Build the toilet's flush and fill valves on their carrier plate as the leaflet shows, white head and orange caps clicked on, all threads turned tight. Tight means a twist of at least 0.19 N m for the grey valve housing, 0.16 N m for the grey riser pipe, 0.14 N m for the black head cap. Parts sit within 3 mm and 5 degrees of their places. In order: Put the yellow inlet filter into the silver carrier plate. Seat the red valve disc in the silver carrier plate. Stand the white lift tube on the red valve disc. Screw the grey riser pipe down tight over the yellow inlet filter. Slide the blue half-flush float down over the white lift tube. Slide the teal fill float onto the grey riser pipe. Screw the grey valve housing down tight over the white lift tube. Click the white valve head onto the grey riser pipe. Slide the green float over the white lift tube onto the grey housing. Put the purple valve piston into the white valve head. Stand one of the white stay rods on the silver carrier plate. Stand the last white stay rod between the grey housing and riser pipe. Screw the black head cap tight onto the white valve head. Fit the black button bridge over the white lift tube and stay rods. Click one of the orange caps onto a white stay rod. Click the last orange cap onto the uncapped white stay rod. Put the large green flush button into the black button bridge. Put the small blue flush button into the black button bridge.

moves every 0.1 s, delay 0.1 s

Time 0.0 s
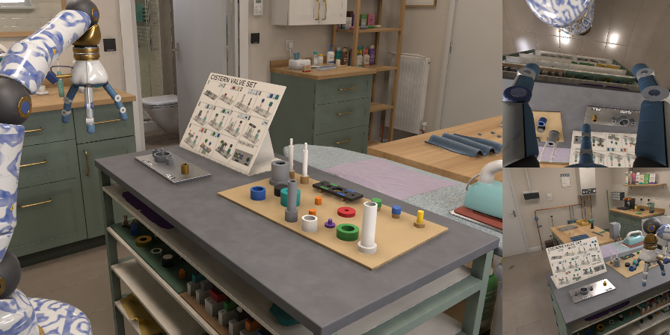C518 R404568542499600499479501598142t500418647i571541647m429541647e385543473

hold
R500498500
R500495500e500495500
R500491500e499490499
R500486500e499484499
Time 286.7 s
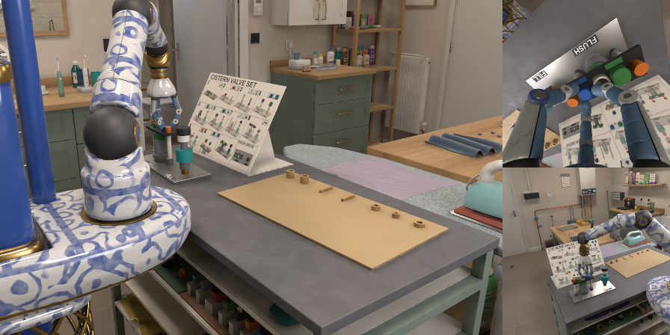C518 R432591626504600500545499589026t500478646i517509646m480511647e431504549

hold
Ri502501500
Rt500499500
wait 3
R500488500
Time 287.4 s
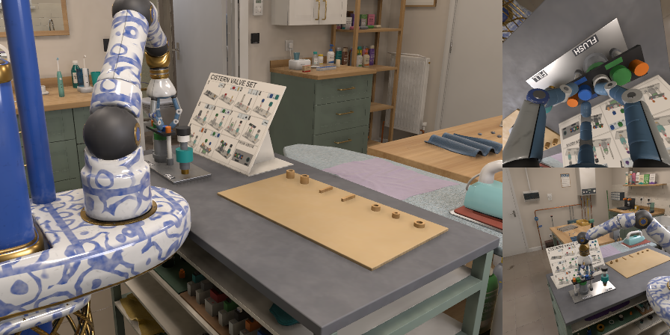C518 R432591626504600500545499589030t500477646i520512646m480511647e431504549

R500474498t500497500i502501500m498502499
R500459492t500491500i507504500m493505499
R499450484t500486500i512507500m488507499
R498450472t500483500i515509500m485509500
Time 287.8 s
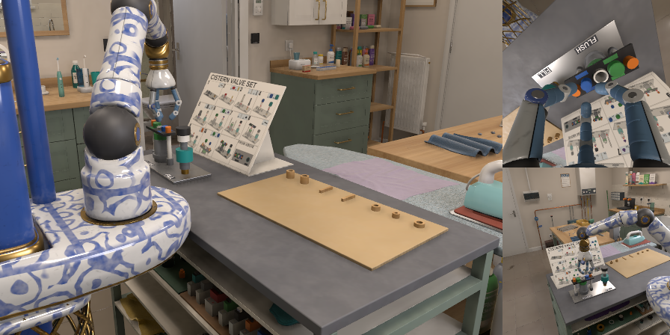C518 R432582625504600500545499589035t500474646i522513646m478513646e431501545

R498457465t500486500i513508500m487508500
R498468468
R499478476
R499488486i502501500
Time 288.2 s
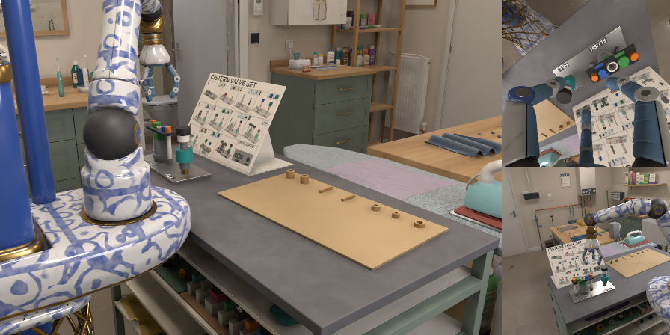C518 R431564613504600501545498589070t500456647i537522646m463522646e431490532

R500493492
hold
hold
hold
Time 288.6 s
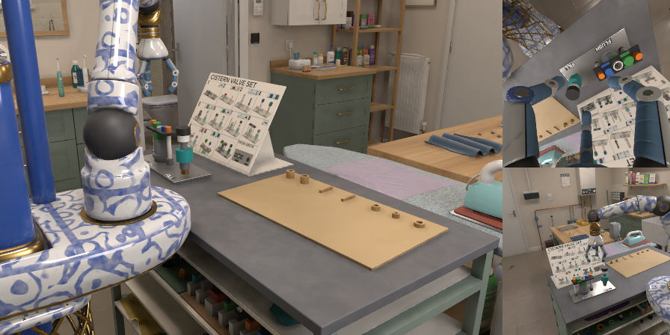C518 R430560609504600500545498589073t500455646i538523646m462522646e431488528

hold
hold
hold
hold
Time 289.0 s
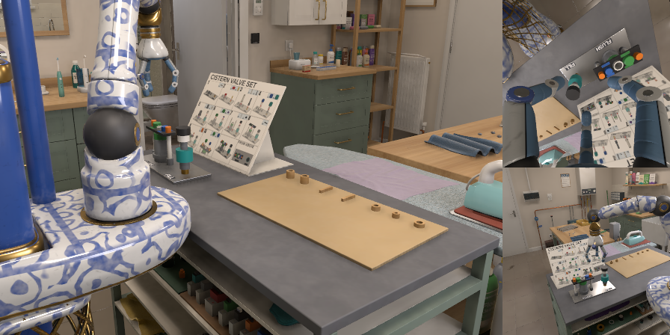C518 R430560609504600500545499589073t500455646i539523646m462523646e431488528

hold
hold
hold
hold
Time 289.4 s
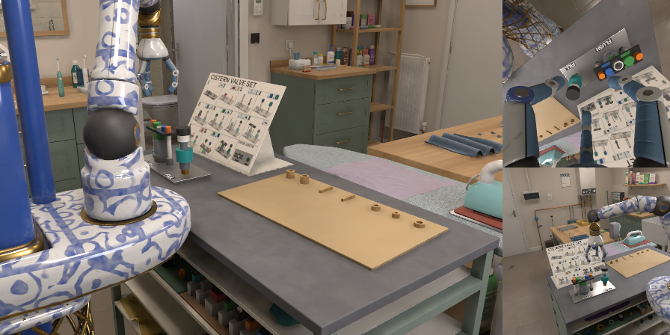C518 R430560609504600500545499589073t500455646i539523646m462523646e431488528

done
